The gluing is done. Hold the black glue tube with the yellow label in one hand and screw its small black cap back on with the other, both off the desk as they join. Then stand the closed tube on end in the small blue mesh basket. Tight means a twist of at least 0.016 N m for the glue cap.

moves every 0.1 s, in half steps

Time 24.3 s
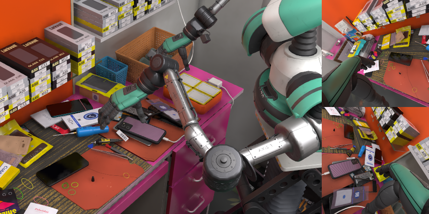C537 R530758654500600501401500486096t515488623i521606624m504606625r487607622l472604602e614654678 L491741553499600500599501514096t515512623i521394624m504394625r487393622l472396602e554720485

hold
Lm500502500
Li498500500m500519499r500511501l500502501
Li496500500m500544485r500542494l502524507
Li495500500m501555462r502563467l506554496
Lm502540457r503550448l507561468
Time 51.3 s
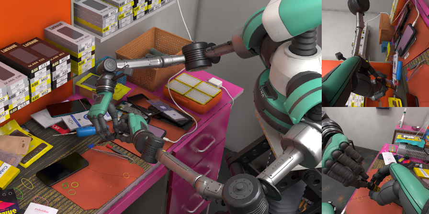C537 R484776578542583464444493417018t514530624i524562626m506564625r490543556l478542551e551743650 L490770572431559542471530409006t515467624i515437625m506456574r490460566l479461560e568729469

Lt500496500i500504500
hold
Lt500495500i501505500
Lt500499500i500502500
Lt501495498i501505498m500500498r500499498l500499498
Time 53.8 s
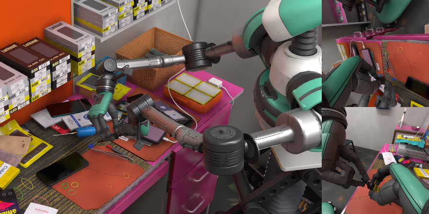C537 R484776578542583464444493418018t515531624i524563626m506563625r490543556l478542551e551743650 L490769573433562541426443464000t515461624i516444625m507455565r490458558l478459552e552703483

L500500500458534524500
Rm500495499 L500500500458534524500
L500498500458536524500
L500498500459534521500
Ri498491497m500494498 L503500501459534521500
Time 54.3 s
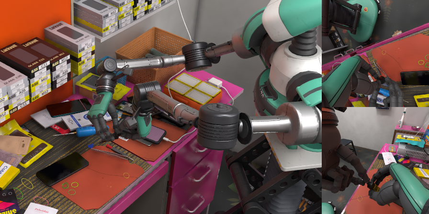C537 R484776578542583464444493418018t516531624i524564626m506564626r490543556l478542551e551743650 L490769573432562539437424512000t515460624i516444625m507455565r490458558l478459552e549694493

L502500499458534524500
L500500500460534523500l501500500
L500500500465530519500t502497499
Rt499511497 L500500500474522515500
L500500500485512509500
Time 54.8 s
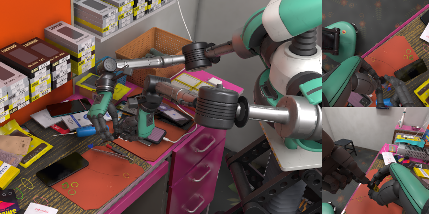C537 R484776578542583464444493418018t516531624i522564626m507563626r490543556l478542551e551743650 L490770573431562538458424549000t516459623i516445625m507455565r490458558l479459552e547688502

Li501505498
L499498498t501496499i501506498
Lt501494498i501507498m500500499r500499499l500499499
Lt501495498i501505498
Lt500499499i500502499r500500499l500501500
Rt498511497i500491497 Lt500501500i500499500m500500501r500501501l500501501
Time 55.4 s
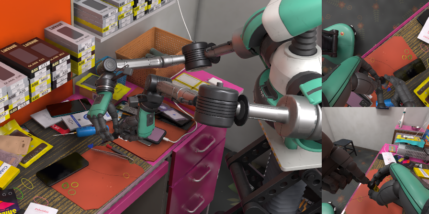C537 R484776578542583464444493418018t516531624i522564626m507563626r490543556l478542551e551743650 L490769573431562538459424551000t516459623i516446624m507455564r490457557l478458552e547687503

Lt500502500i500498500
Lt501502500i500498500
Lt501502500i500498500
Lt501502500i500498500
hold
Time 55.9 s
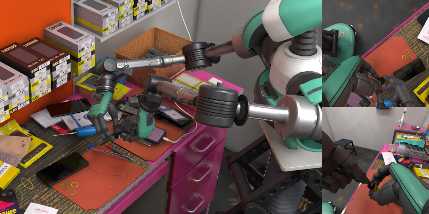C537 R484776578543583464444493418018t515531624i523563625m507564626r490543556l478542551e551743650 L490769573431562537459424551000t515463623i516442625m507455565r490458558l478459553e547687503

Lt501502500i499498500
Lt501507500i499493500m500502503r500501503l501501502
Lt500508501m500501504r500501504l501502503
Lt499505501i499496501r500500504l501502503
L501500502502498499500m500500502r500500503l501501503
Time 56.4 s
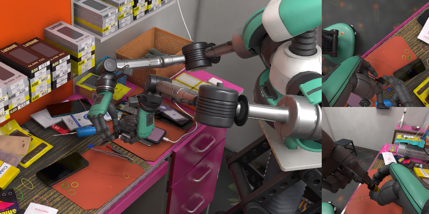C537 R484776578542583464444493417018t513530624i523562625m507564626r490543556l478542551e551743650 L490769573431562537459424551010t516471624i515435625m507456568r490459562l479461556e547687503

L501500502514490491500m499500502l500500502
L500498500526478485500r500500502l500500502
L499498498534470479500m500500502r500500502
L502500499540466477500m500500502l500500502
L500498500539466479500m500500502r500501501
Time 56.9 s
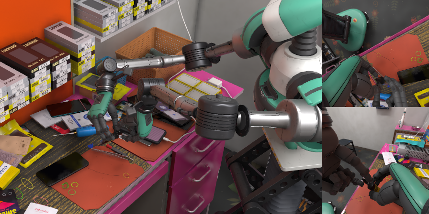C537 R484776578542583464444493418018t513530624i523562625m507564626r490543556l478542551e551743650 L490769573432563538441422523010t515471624i515435626m506457571r490459565l479461559e548692496

Rt502512497i499494499 L500498500534472482500m500500502r500501501
L500498500519484489500m500500502
Lm500500502
hold
hold
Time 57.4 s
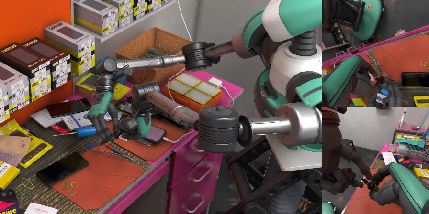C537 R484776578542583464444493417018t514530624i523562626m507564626r490543556l478542551e551743650 L490769573432562539433426502010t515471624i515435626m506457574r490460566l479461559e549696492

L500500500498498496500t500498499i500503499
L500498500494498492500t500493498i501507498m500500499r500500499l500499499
L501498502491498491500t500498500i500502500m500499500r499500500l501500500
Rt503512497m499494497 L499496503492496493500t501495499i501505499m500500499r500500499l500500499
L499498503496498495500t501492498i501509498m500500497r500500497l500500497
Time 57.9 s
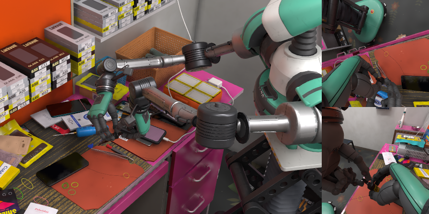C537 R484776578542583464444493417018t514530624i523562626m507563625r490543556l478542551e551743650 L490769573435568534429430504002t515465623i516441624m507457573r490460565l479461559e548695495

Lt500502501i500498501m500500501r500500501l500500501
hold
Lt499506502i499494501r500500502l500500502
Lt500499500i500502500
Lt500495500i500505500
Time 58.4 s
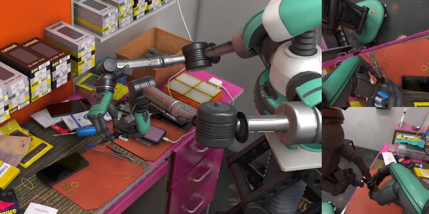C537 R484776578542583464444493417018t515530624i523563626m506563625r490543556l478542551e551743650 L490769573436569534428430505005t515467624i516439626m507456574r490460566l478461560e548695496

Lt500494500
Lt500498500i500502500
Lt500495498i501506498m500500498r500499498l501500498
Lt500497498i501505498m500500497r500500497
Lt500497499m500500497r500500497l501500497
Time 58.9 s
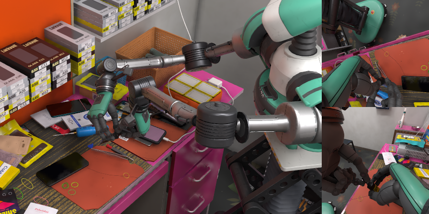C537 R484776578542583464444493418018t515530624i523563626m506563625r490543556l478542551e551743650 L490769573436569534428430505000t515462623i516444625m507456572r490460564l479461558e548695496

Lm500500497r500500497
Lt500497500m500500497l500499498
Lr500499498
Ll500499499
Rt500513496m500495498 Lt501495499i501505499m500500499
Lt501492498i501508498m500500497r499499498l500499498
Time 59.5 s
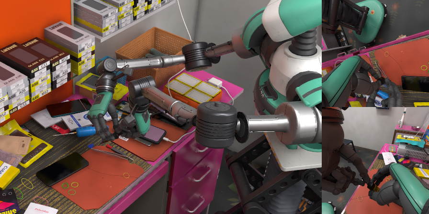C537 R484776578542583464444493418018t515530624i523563626m506563625r490543556l478542551e551743650 L490769573436569534428430505000t515462624i516444625m507456569r490459561l479460555e548695496

Lt501492497i502509497r499499497
Lt500492497i501510497m500500497l500499498
Li501509497m500500497r500499498l500499498
Lt500496498i501506498m500499498
Lt501496499l501500499
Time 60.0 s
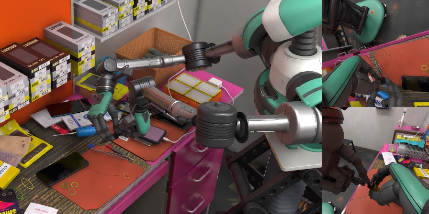C537 R484776578542583464444493418018t515531624i523564626m507564625r490543556l478542551e551743650 L490769574436569534428431505000t514458623i517447625m507456564r490458557l478458552e548695496

Rt499511497i499491497 Ll501501500
Lt501500500i500501499m500500502r500500502l501501502
Lt501505501i499496501m500502504
Lt501509501i499492501m500501508r500501504l501502506
Lt501509501i499493501m500500504l500501504
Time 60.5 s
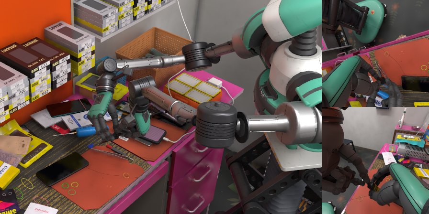C537 R484776578542583464444493418018t515531624i523563626m507564625r490543556l478542551e551743650 L490769573436569534428430505000t515463624i516443625m507457569r490458560l479460555e548695496

Li499494500m500500502r500501503l500500503
Lt500502500i499498500m499500502r500500502l500500502
Lm499501503r500500502
Lt500501500m500500502r500500502
L501498497m500500502r500500502l500501501
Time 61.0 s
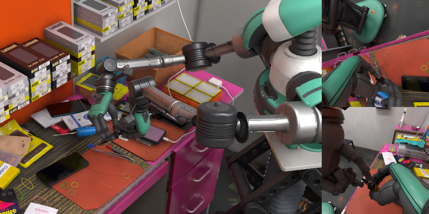C537 R484776578542583464444493417018t513530624i523562625m507564625r490543556l478542551e551743650 L490769573436569534428430505007t515469624i515438625m506457573r490459564l479461559e548695496

L500498496
Rt502512497i500494498 Lr500501501
L499500498r500501501
hold
hold
L502498504t500499500i500501500
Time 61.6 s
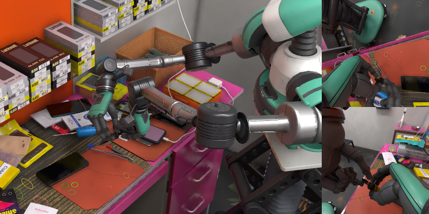C537 R484776578542583464444493417018t514530624i524562625m507564625r490543556l478542551e551743650 L490769573436569534428430505007t515469624i515438625m506457574r490460566l478461560e548695495

Lt501496499i501505499m500500499
L502498504t500499500i500501500m500499500
Rt503512497 Li500499500
Lm500500501
hold
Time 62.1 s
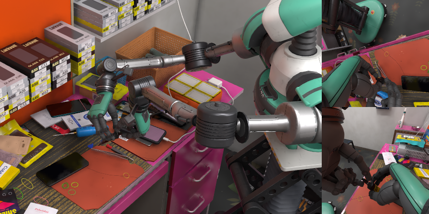C537 R484776578542583464444493417018t514530624i524562625m507563625r490543556l478542551e551743650 L490769573436569534428430505006t515468624i516439625m506456574r490460566l478461560e548695496

Lt500498500i500502500
Lt500496500i500504500
Li500504500
Lt500496500i501504500
Lt500499499i500502499m500500499
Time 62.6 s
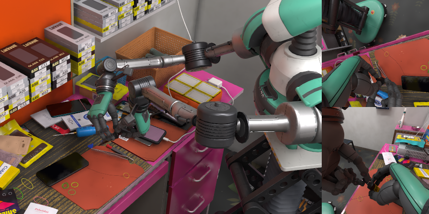C537 R484776578542583464444493418018t515530624i524563625m507563625r490543556l478542551e551743650 L490769573436569534428431505000t515464624i516442626m506456575r490460566l478461560e548695496

Lt500497499i501505498m500500497r500500498l501499498
Lt500499499i500503499r500500497
Lt500497499i500503499m500500497r500500497l501500497
Lm500500497r500500497l500500498
Lm500500497r500499498
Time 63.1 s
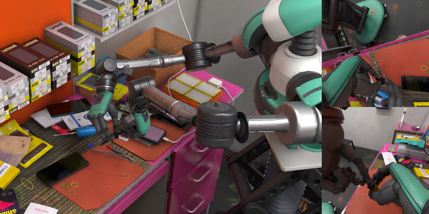C537 R484776578542583464444493418018t515530624i524563625m507563625r490543556l478542551e551743650 L490769573436569534428431505000t515463623i516443625m506456570r490460562l479461556e548695496

Lt500498500r500499498l500499499
Lt501496499i501505499m500500498l500499499
Lt501493498i501508498m500500497r500499498l500499498
Lt501492497m500500497r500500497l500499498
Lt501491498i502509497m500500497r500499497l500499498
Lm500500497l500499498
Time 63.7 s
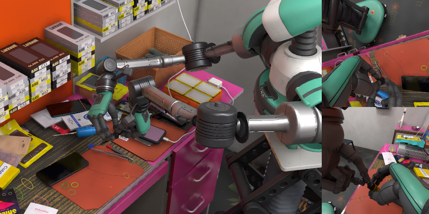C537 R484776578542583464444493418018t515530624i524563625m507563625r490543556l478542551e551743650 L490769573436569534428431505000t515462624i516444625m506456566r490458558l478459553e548695496

Lr499499498l500499498
Lt500495498i500507497m500499498
L500500500498500501500
L500500500489510505500i501507498e498486514
L502500499479522512500
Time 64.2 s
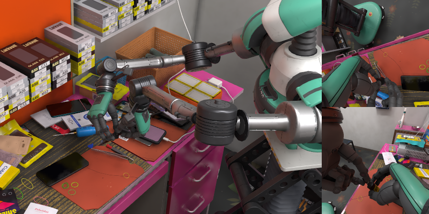C537 R484776578542583464444493418018t515530624i524563625m507563625r490543556l478542551e551743650 L490769573436569534430429511000t515462624i516444625m507455563r490458557l478458552e547694497

L502498499474528515500
L499498498474528515500
L499498498474528515500
L499500498474528515500
L499500498474528515500
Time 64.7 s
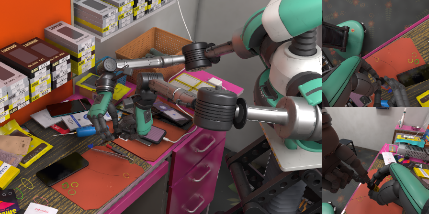C537 R484776578542583464444493418018t516531624i524563625m507563625r490543556l478542551e551743650 L490769573435568534447428545000t516462624i516444626m507455563r490458557l478458552e547689503

L499498498476526514500
L499498498485516509500
hold
Lt500494498i501508497
Lt500492497i502510496
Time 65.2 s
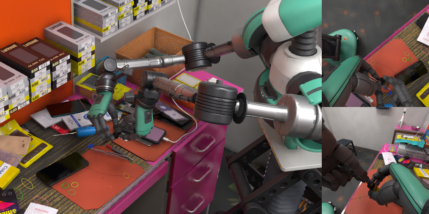C537 R484776578542583464444493418018t516531624i524564625m507563625r490543556l478542551e551743650 L490769573435568534456430556000t516462624i516444625m507455563r490458557l478458552e547687506

L500500500498502501500t500489496i502512495r500499499
Rt499512496i499492497 L500500500489512505500t500487496i502514495
L500498500479524512500t501486495i503515494
L499498498472528515500t501485495i503516494e501496515
L499498498472530515500t502492497i501509496l500500499e499504512
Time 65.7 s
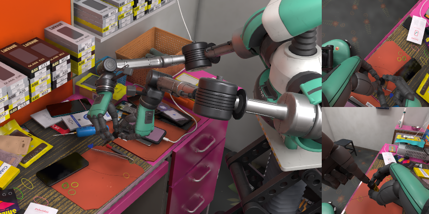C537 R484776578542583464444493418017t517532624i524565625m507563625r490543556l478542551e551743650 L490769573435568534472437572000t514459623i517448624m507455563r490457556l478458551e547686509

L499498498472530515500t502497499i500504498e497512508
L499500498474528515500t502499500i500501500
L500498500485516509500t502497499i500504499l501500500e500502504
L501498502495506504500t502504502i499496502m500502511r500503510l501503509
Lt502501501i500499500
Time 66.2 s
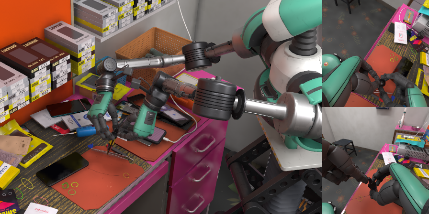C537 R484776578542583464444493417016t513532623i524563625m507562625r490543556l478542551e551743650 L489768572435567535489447584000t513460623i516447625m507457569r490459561l478460555e547687510

Lt503494498i501506497m500501506r500501506l501501505
Rt504510498m500496499 L502496499t502502501i500498500m500499503r500500502l500500502
L514484491i499497501r500500501
L527470483t501503501
L532454469t500501501r500500501
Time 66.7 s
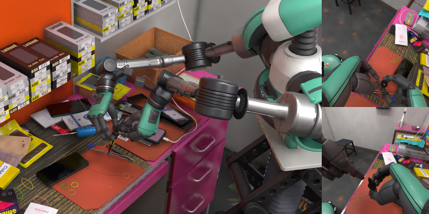C537 R484776578543583464444493417016t514532624i524563625m507562625r490543556l478542551e551743650 L493764570435567535490446584000t515462624i516445625m507456574r490460566l478461559e547685507

R501498502500502500500 L529446458t500504500i500496500l501500500
R502496510498510501500 L516448450t500505500i500495500
R504492522497522499500 L507456453t500503500i500497500
R505490535495534498500e543506559 L502474472t500507500i499494500
R505488544492540497500 L500490491t500508500i499493500
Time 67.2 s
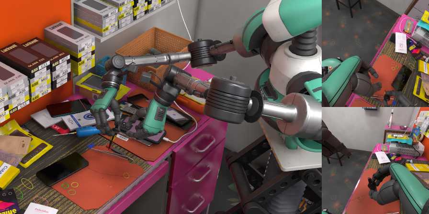C537 R484774583535582455430491429016t514531624i524563625m507562625r490543556l478542551e556744657 L496754560435567535489446584006t515468624i516438625m507456575r490460566l479461559e552677495

R507488548492544497500
R507486548492546497500t503512497 Lt500503500
R508486545492546497500
R510486544492546497500
R508486545492548497500
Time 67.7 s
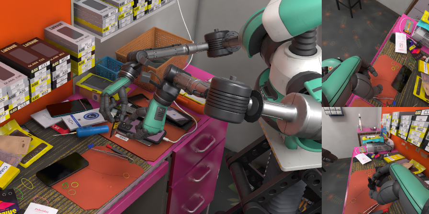C537 R485771595514577438407489464016t515532624i524563625m507562625r490543556l478542551e572742673 L496754560435567535489446584013t515473624i515434625m507456575r490460566l479461559e552677495

R509488547494548496500
R509488547492546497500
R510486544492546497500
R509486542492546497500
R508486540492546497500
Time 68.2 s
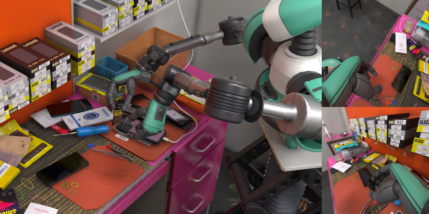C537 R486767606488573433401490506016t515532624i524563625m507562625r490543556l478542551e585733685 L496754560435567535489446584013t515473624i515434625m507456575r490460566l479461559e552677495

R508488540492546497500
R509488542492548497500
R508486545491548495500
R508486545491548495500
R507488543494548496500
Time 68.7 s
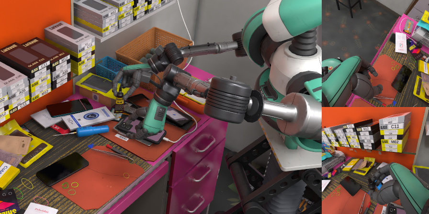C537 R488763617462569438412494546016t515532624i524563625m507562625r490543556l478542551e599743681 L496754560435567535489446584013t515473624i515434625m507456575r490460566l479461559e552677495

R507490543494550496500
R507490543492550497500e522548458
R506492546492548497500
R507494552496548500500
R508498558496548502500
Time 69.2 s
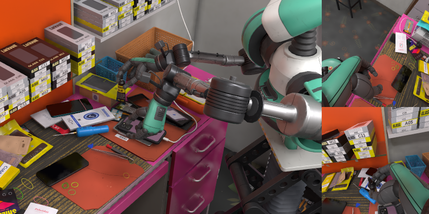C537 R489761630439566456439497579016t515532624i524563625m507562625r490543556l478542551e605755671 L496754560435567535489446584013t515473624i515434625m507456575r490460566l479461559e552677495

R510502564497548504500
R509504566498548505500e515526462
R509506566498548505500e507524463
R509508566496548506500e500524462
R506508565496548506500e493526461
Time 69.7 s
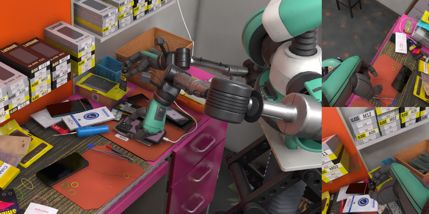C537 R491761649422561484477497597016t515532624i524563625m507562625r490543556l478542551e609762661 L496754560435567535489446584013t515473624i515434625m507456575r490460566l479461559e552677495

R506506565498548505500e485522463
R506506565497548504500t504512496i498492498e479520466
R506506565497548504500e473518466
R504506565498548505500e468516469
R504504565498548505500e462512471
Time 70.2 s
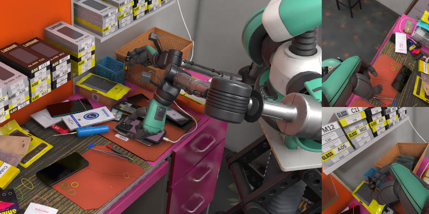C537 R492762668419556517520498598016t516532624i524564625m507562625r490543556l478542551e604766653 L496754560435567535489446584013t515473624i515434625m507456575r490460566l479461559e552677495

R504504565498548505500e458510476
R502504565499548507500e454506477
R494504567499546507500e442502481
R480502567498544505500e430496482
R461502558500538504500e420490485
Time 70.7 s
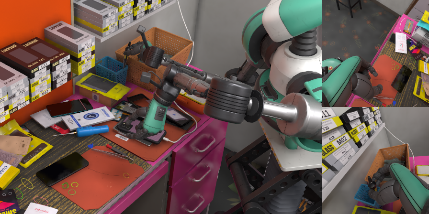C537 R490762686429552548557502582016t516532624i524564625m507562625r490543556l478542551e591768648 L496754560435567535489446584013t515473624i515434625m507456575r490460566l479461559e552677495

R447502547502530504500t501511497e417482488
R448502535501520502500
R458500529501514502500
R476498516501508502500
R492498506
